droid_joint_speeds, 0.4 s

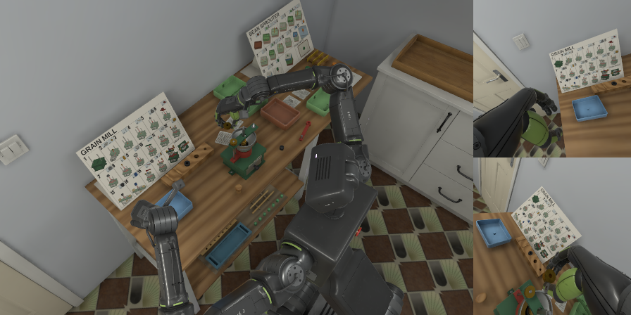R joints 132 39 -105 99 -80 68 -139, 499 -115 299, 0 0 -100, 94 34 0, 20, tips 15 30 124, 24 66 125, 5 64 125, -10 43 56, -22 42 51. L joints 130 73 -92 108 95 -86 53, 441 314 318, 4 -25 -97, -99 -17 0, 33, tips 15 -23 125, 24 -71 126, 6 -70 125, -10 -40 66, -21 -39 60. Torso joints 335. Base. Camera -50 551 1287, 36 -46 -81, -80 -60 -1

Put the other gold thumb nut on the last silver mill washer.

[0.00, -0.03, 0.00, -0.02, 0.00, 0.00, 0.01, 0.95, 0.000, 0.000, 0.000, 0.000, 0.000, 0.000, 0.000, 0.000, 0.000, 0.000, 0.000, 0.000, 0.000, 0.000, 0.000, -0.01, 0.01, 0.00, -0.01, 0.00, 0.01, -0.02, 0.66, 0.000, 0.000, 0.000, 0.000, 0.000, 0.000, 0.000, 0.000, 0.000, 0.000, 0.000, 0.000, 0.000, 0.000, 0.000, 0.000, -0.034, -0.199, -0.208]
